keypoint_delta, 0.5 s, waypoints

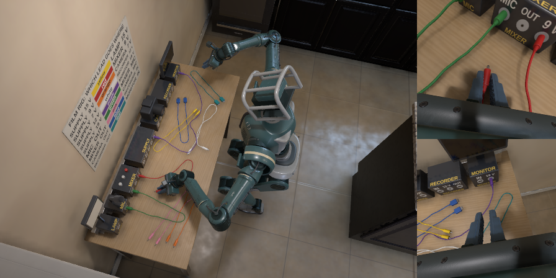R 4 1448 1217, -59 79 16, 26 0 97, 12. L -229 1633 527, -71 70 -12, -16 0 99, 13. Base. Camera 2429, 2 89 45, 100 -2 0

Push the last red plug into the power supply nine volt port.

R500500500 L501454512503500496497500521 B500500500
